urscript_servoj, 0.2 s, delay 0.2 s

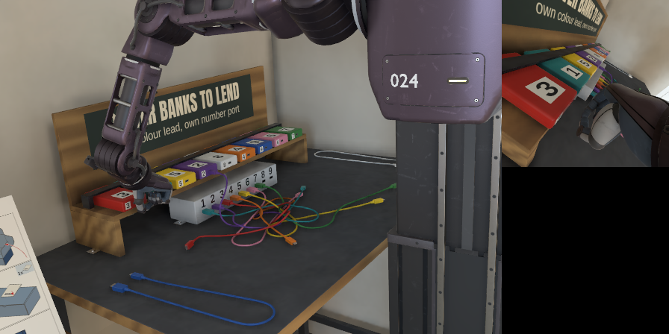R joints 38 96 -107 84 -101 62 2, 35 -620 929, -9 -28 -96, -99 -3 10, 0, tips 14 33 90, 16 41 91, 6 36 56, -8 33 51, -17 33 46. Torso joints 812. Base. Camera 752 205 1322, -76 -58 -29, -58 81 -9
servoj([0.6609, 1.6748, -1.8677, 1.4607, -1.7667, 1.0908, 0.0367])
rq_move(255)
set_thumb([0.014, 0.033, 0.090])
set_index([0.016, 0.041, 0.091])
set_middle([0.006, 0.036, 0.056])
set_ring([-0.008, 0.033, 0.051])
set_little([-0.017, 0.033, 0.046])
set_torso([0.812])
set_base([0.000, 0.000, 0.0000])

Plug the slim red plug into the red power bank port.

servoj([0.6637, 1.6769, -1.8609, 1.4609, -1.7667, 1.0997, 0.0325])
rq_move(232)
set_thumb([0.014, 0.024, 0.091])
set_index([0.015, 0.055, 0.092])
set_middle([0.006, 0.037, 0.058])
set_ring([-0.008, 0.034, 0.054])
set_little([-0.018, 0.033, 0.049])
set_base([0.000, 0.000, 0.0001])
